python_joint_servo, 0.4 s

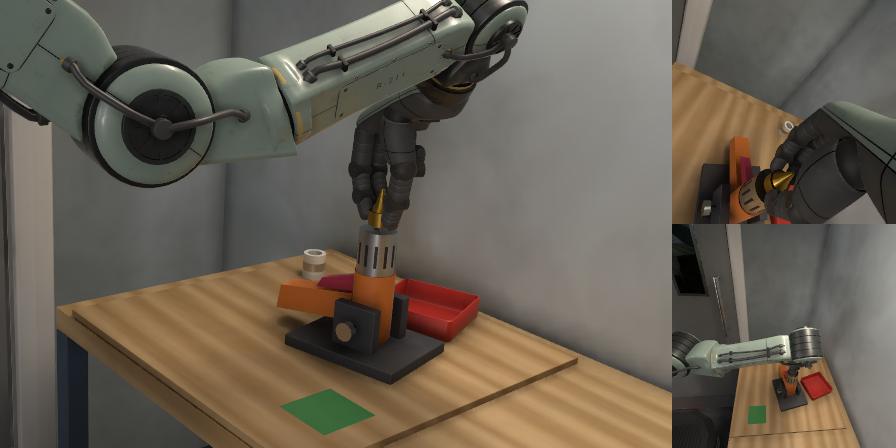R joints 14 48 65 38 -104 -71, 742 -35 184, 0 0 -100, 35 94 0, 18, tips 21 35 148, 31 74 150, 8 71 149, -14 48 76. Torso joints 729. Camera 24 -684 450, 68 68 -29, 72 -69 8
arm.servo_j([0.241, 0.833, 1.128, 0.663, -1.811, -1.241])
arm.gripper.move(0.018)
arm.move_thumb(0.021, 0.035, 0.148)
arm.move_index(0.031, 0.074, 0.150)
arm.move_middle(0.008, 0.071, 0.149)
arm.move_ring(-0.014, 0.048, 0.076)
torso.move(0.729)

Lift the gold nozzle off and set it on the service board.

arm.servo_j([0.231, 0.972, 0.858, 0.676, -1.905, -1.574])
arm.gripper.move(0.002)
arm.move_thumb(0.018, 0.048, 0.145)
arm.move_index(0.030, 0.066, 0.147)
arm.move_middle(0.007, 0.067, 0.147)
arm.move_ring(-0.014, 0.049, 0.071)
